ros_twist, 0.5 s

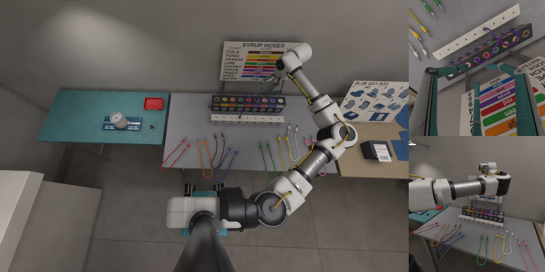R 675 -383 307, 17 8 -98, 84 50 19, 52, tips 0 -32 200, 28 17 200, -28 16 199. Base. Head 0 68. Camera 35 -11 1144, 37 1 -93, 0 -100 -1

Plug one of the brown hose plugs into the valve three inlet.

twist: {linear: {x: -0.170, y: 0.100, z: 0.086}, angular: {x: -0.25, y: -0.40, z: 1.08}}
gripper: {position: 0.051}
thumb: {thumb_x: 0.000, thumb_y: 0.000, thumb_z: 0.000}
index: {index_x: 0.000, index_y: -0.002, index_z: 0.000}
middle: {middle_x: 0.000, middle_y: 0.000, middle_z: 0.000}
cmd_vel: {linear: {x: 0.000, y: 0.000}, angular: {z: 0.000}}
head: {pan: 0.00, tilt: 0.00}
